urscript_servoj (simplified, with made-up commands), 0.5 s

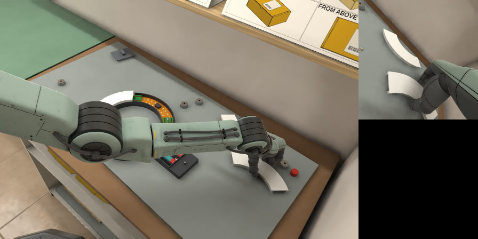R joints 36 47 39 18 -52 -48, 735 -414 792, 0 -19 -98, 100 2 0, 29, tips 19 23 149, 19 90 150, 8 52 89, -13 48 80. Torso joints 615. Base. Camera 168 -549 1510, 53 45 -72, 68 -73 5
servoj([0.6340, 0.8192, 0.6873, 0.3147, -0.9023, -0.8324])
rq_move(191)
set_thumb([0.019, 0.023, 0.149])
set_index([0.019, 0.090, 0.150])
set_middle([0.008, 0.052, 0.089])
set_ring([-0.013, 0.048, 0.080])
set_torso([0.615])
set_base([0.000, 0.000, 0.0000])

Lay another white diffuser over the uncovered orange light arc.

servoj([0.6324, 0.8083, 0.7324, 0.3039, -0.9360, -0.8165])
rq_move(231)
set_thumb([0.022, 0.054, 0.141])
set_index([0.024, 0.059, 0.142])
set_middle([0.008, 0.053, 0.082])
set_ring([-0.013, 0.049, 0.073])
set_base([0.000, 0.000, -0.0007])
